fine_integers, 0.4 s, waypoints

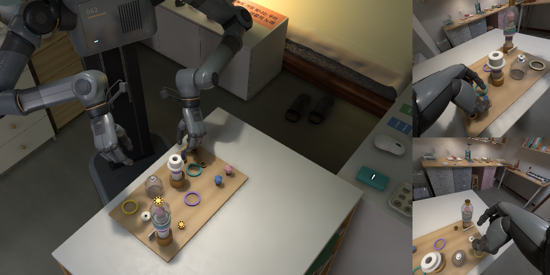R 537 -133 261, 15 39 -91, 88 -48 -7, 21, tips 17 21 124, 26 72 125, 6 44 75, -13 40 67. L 447 74 89, -1 -39 -92, -98 -15 8, 15, tips 17 -25 123, 25 -68 125, 6 -44 75, -13 -40 67. Camera 1371 -289 1279, -59 28 -76, 45 89 -1
53675,-13285,26138,-24424,-14232,-4820,2067,1685,2080,12352,2580,7203,12510,560,4391,7466,-1309,4014,6674,44673,7413,8858,21468,-18087,3489,1466,1677,-2470,12341,2541,-6779,12480,560,-4394,7476,-1313,-4047,6664

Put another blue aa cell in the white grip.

53642,-13290,26147,-24427,-14229,-4822,2065,1697,2093,12358,2563,7222,12512,560,4436,7452,-1310,4012,6725,44651,7371,7629,21444,-18145,3527,1353,1686,-2531,12347,2480,-6736,12477,560,-4405,7499,-1315,-4047,6675
